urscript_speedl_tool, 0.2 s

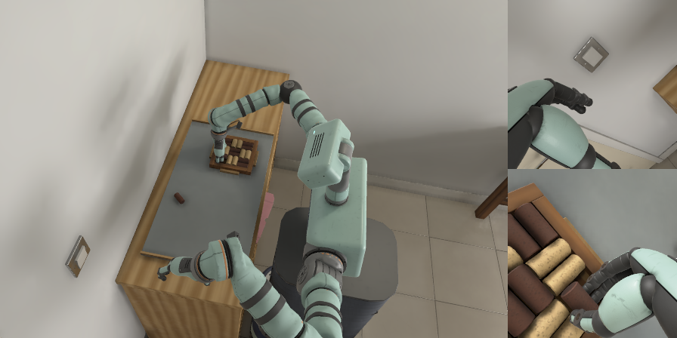R -48 1324 1071, 5 93 37, -11 37 -92, 17, tips 13 24 104, 18 54 105, 4 53 106. L -98 912 366, 0 100 0, 98 0 -18, 81, tips 13 10 103, 18 -89 104, 3 -90 105. Base. Camera 1367, 5 80 60, 100 -7 0

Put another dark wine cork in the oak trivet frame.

speedl(in_tool([-0.005, 0.000, 0.008, 0.00, 0.00, 0.00]), a=5) # right
rq_move(247) # right
set_thumb([0.000, 0.000, 0.000]) # right
set_index([0.000, 0.000, 0.000]) # right
set_middle([0.000, 0.000, 0.000]) # right
speedl(in_tool([0.000, 0.000, 0.000, 0.00, 0.00, 0.00]), a=5) # left
rq_move(0) # left
set_thumb([0.000, 0.000, 0.000]) # left
set_index([0.000, 0.000, 0.000]) # left
set_middle([0.000, 0.000, 0.000]) # left
set_base([0.000, 0.000, 0.00])
